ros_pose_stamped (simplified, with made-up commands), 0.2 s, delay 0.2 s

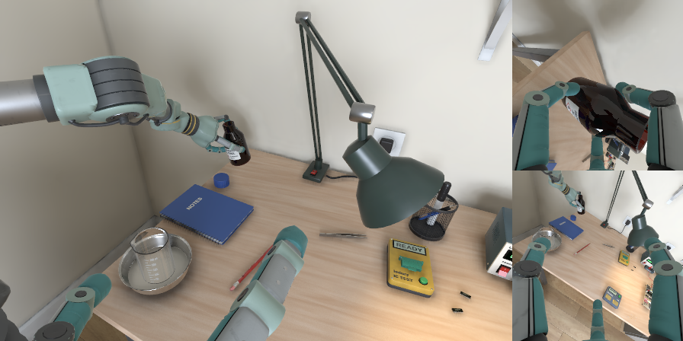R 483 -109 358, 44 79 -44, 84 -53 -11, 142, tips 0 -82 147, 71 41 147, -71 41 147. L 651 593 105, 78 24 -58, 34 62 71, 68, tips 0 38 145, 33 -19 145, -42 -26 146. Camera 488 -217 551, 24 79 -56, 96 -29 0
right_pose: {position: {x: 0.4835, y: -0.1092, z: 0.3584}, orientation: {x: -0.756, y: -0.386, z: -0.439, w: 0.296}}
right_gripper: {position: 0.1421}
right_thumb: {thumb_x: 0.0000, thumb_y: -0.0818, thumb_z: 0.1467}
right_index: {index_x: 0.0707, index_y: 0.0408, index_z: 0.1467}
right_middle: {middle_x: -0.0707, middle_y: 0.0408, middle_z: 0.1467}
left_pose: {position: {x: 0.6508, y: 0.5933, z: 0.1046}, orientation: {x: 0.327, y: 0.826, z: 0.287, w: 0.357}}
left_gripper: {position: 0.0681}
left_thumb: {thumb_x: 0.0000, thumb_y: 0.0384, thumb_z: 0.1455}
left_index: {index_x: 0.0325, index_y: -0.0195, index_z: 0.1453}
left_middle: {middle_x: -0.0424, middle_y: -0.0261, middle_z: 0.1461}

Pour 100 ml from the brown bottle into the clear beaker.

right_pose: {position: {x: 0.4820, y: -0.1106, z: 0.3589}, orientation: {x: -0.755, y: -0.386, z: -0.440, w: 0.296}}
left_pose: {position: {x: 0.6091, y: 0.4882, z: 0.1377}, orientation: {x: 0.452, y: 0.775, z: 0.225, w: 0.379}}
left_gripper: {position: 0.0531}
left_thumb: {thumb_x: 0.0000, thumb_y: 0.0217, thumb_z: 0.1405}
left_index: {index_x: 0.0139, index_y: -0.0168, index_z: 0.1402}
left_middle: {middle_x: -0.0147, middle_y: -0.0034, middle_z: 0.1372}
